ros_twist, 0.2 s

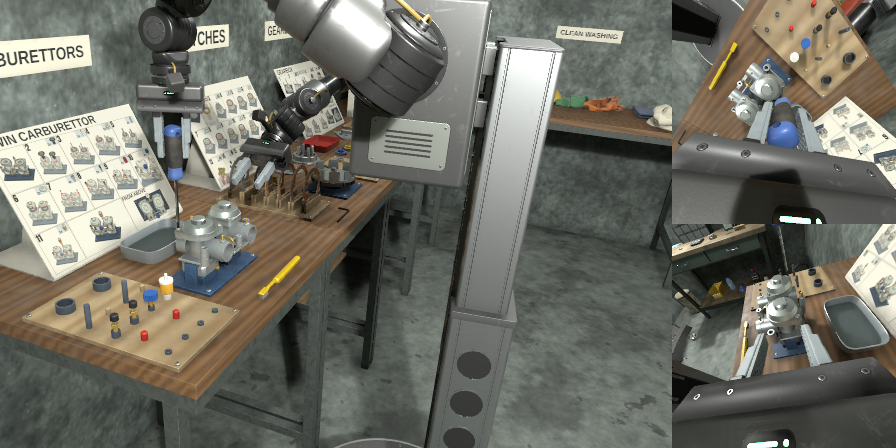R 417 -130 1008, 13 90 -42, 99 -15 0, 48. L 473 94 1130, -1 4 -100, 94 35 0, 33. Base. Camera -19 987 1428, 18 -90 -40, -97 -23 6

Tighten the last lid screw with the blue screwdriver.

right_twist: {linear: {x: 0.000, y: 0.000, z: 0.000}, angular: {x: 0.00, y: 0.00, z: 0.00}}
right_gripper: {position: 0.048}
left_twist: {linear: {x: 0.011, y: 0.001, z: 0.000}, angular: {x: 0.01, y: -0.02, z: -2.20}}
left_gripper: {position: 0.000}
cmd_vel: {linear: {x: 0.000, y: 0.000}, angular: {z: 0.00}}
